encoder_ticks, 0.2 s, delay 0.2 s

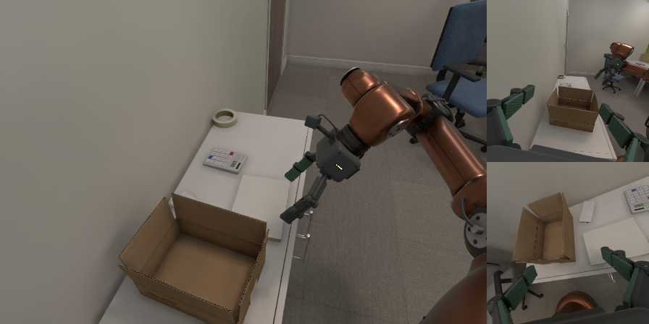R joints 21 85 23 131 -88 86 46, 470 -300 236, 57 21 -79, 8 -98 -20, 138. L joints 65 37 7 90 108 -90 137, 681 114 372, 4 -97 -22, -98 1 -21, 138. Torso joints 279. Camera 441 138 751, 20 -70 -68, -97 -26 -2
2289,3017,2305,3533,1045,3023,2577,138,2786,2469,2123,3069,3277,1021,3608,138,279

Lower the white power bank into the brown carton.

2523,3050,2019,3525,949,3005,2668,138,2786,2469,2124,3068,3277,1021,3607,138,279
